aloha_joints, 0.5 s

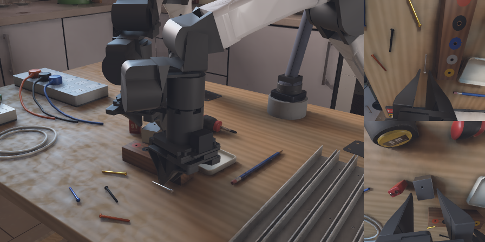R joints 31 35 78 71 90 7, 365 -108 41, -5 -4 -100, -41 91 -1, 57. L joints 25 42 68 68 91 113, 472 67 29, 4 1 -100, -100 4 -4, 19. Camera 834 503 377, -62 -68 -39, -74 67 0
[0.438, 0.733, 1.189, 1.188, 1.594, 1.971, 0.25, 0.548, 0.606, 1.365, 1.234, 1.575, 0.129, 0.76]

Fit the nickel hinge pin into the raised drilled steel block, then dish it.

[0.441, 0.747, 1.231, 1.135, 1.594, 1.976, 0.25, 0.550, 0.612, 1.402, 1.188, 1.575, 0.139, 0.72]
